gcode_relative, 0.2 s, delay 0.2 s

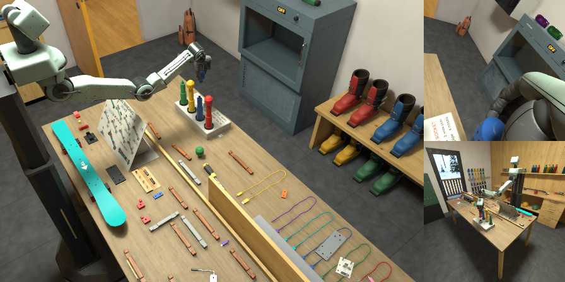R 861 97 1112, 1 1 -100, 80 61 1, 39, tips 20 24 149, 31 82 149, 8 82 150, -13 51 68. Base. Camera -78 -1358 2298, 40 58 -71, 82 -57 0

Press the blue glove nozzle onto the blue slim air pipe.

G91 G1 X-32.5 Y-32.2 Z2.1 A0.1 B0.2 C2.6 S24.0
